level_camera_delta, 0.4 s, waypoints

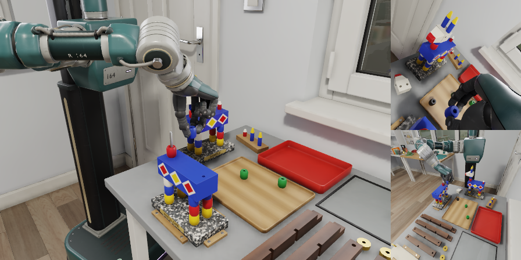R -11 267 595, 1 100 0, 58 -1 81, 14, tips 15 32 124, 23 61 125, 6 59 125, -10 41 57, -22 41 52. Camera 457, 0 41 91, 100 1 0

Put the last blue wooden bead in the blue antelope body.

R455456476500500500486t501512497i499493498m500495498r500500500l501500500
